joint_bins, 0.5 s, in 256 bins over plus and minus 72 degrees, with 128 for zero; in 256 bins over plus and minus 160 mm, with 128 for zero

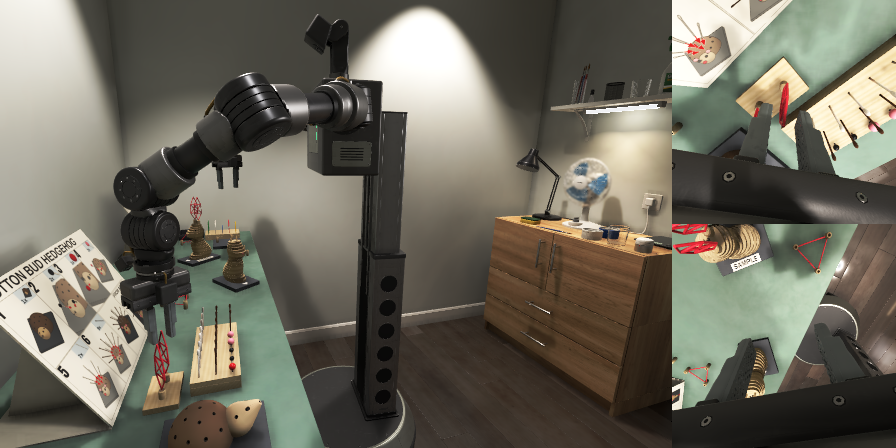R joints 111 41 -116 125 -71 6 41, 440 -280 321, 0 0 -100, -77 -64 0, 59. L joints 82 54 -118 77 -56 3 -113, 502 506 118, 0 0 -100, -74 -67 0, 24. Torso joints 875. Base. Camera 297 1176 480, -20 -96 -22, -98 20 2

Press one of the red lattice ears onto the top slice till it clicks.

128 128 128 128 128 128 128 137 126 127 128 126 129 128 127 0 128 128 128 128
